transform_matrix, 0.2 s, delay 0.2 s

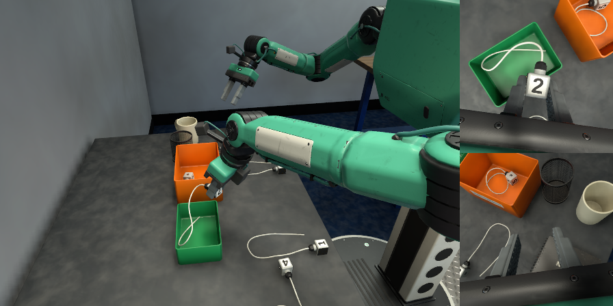R 528 -376 203, 56 33 -76, 51 -86 0, 44. L 648 48 156, 31 -28 -91, -73 -69 -4, 26. Camera 722 623 636, -16 -82 -54, -98 20 -2
right matrix: 0.659 0.505 0.557 0.528 0.384 -0.863 0.329 -0.376 0.647 -0.003 -0.762 0.203; gripper: 0.044
left matrix: 0.613 -0.726 0.313 0.648 -0.670 -0.687 -0.282 0.048 0.419 -0.037 -0.907 0.156; gripper: 0.026

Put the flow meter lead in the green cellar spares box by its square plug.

right matrix: 0.659 0.505 0.557 0.527 0.383 -0.863 0.329 -0.376 0.647 -0.003 -0.762 0.203
left matrix: 0.813 -0.517 0.266 0.665 -0.479 -0.855 -0.199 0.029 0.330 0.034 -0.943 0.111; gripper: 0.000
